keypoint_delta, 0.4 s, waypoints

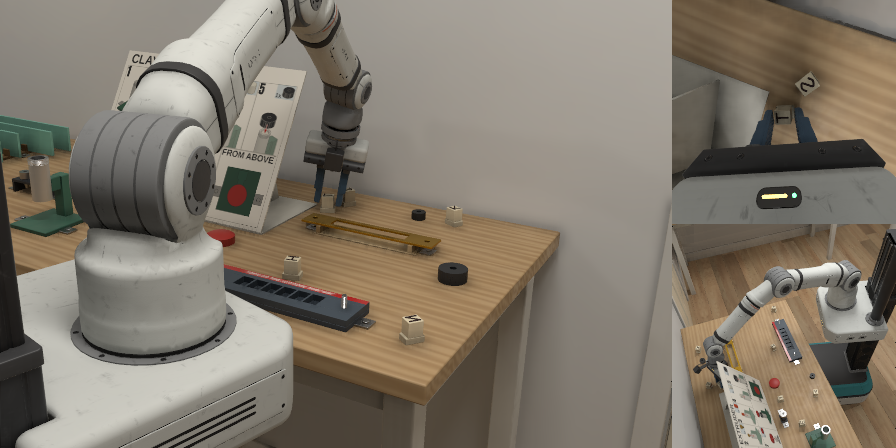R -5 483 1448, -14 97 19, 98 16 -10, 30. Base. Camera 513, 1 35 94, 100 -2 0

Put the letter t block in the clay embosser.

R500500500529505497471496503 B500500500
